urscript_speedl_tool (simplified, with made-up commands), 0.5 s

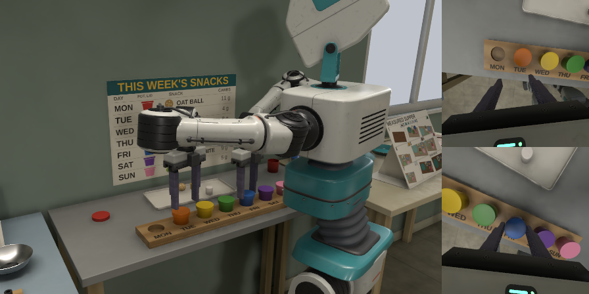R 105 565 1276, 1 100 -1, 66 0 75, 58. L -96 507 1073, 0 100 0, 66 0 75, 72. Base. Camera 633, 1 30 95, 100 -2 0

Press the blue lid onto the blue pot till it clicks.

right: speedl(in_tool([0.002, -0.001, 0.008, 0.00, 0.03, 0.00]), a=5)
right: rq_move(159)
left: speedl(in_tool([0.000, 0.000, 0.000, 0.00, 0.00, 0.00]), a=5)
left: rq_move(111)
set_base([0.000, 0.000, 0.000])
